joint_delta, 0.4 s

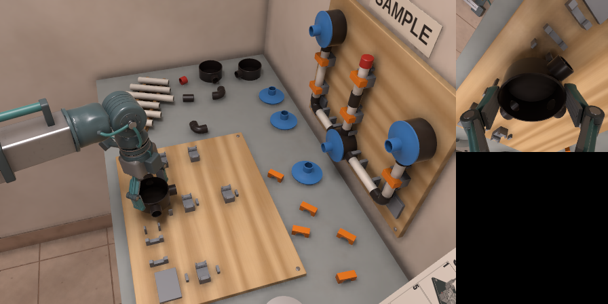R joints -15 87 82 92 -6 -83 60, 683 144 930, 9 -8 -99, 70 72 0, 79. Torso joints 696. Base. Camera 682 -455 1662, 20 66 -72, 96 -28 1

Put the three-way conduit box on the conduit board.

R506484492492498514501489 B500500500
